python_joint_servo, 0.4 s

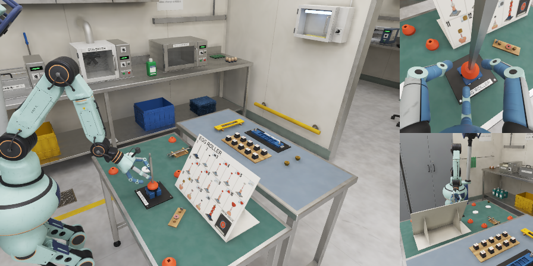R joints 25 26 138 2 -40 124, 431 -233 114, 65 -37 -66, -71 -60 -37, 67, tips 0 -38 146, 35 20 146, -40 23 146. Torso joints 262. Base. Camera 78 -1210 902, 49 73 -48, 83 -55 1
arm.servo_j([0.435, 0.454, 2.406, 0.038, -0.700, 2.157])
arm.gripper.move(0.067)
arm.move_thumb(0.000, -0.038, 0.146)
arm.move_index(0.035, 0.020, 0.146)
arm.move_middle(-0.040, 0.023, 0.146)
torso.move(0.262)
base.move(0.000, 0.000, 0.000)

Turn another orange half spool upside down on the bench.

arm.servo_j([0.348, 0.265, 2.456, 0.000, -0.323, 1.924])
arm.gripper.move(0.061)
arm.move_index(0.034, 0.019, 0.146)
arm.move_middle(-0.033, 0.020, 0.146)
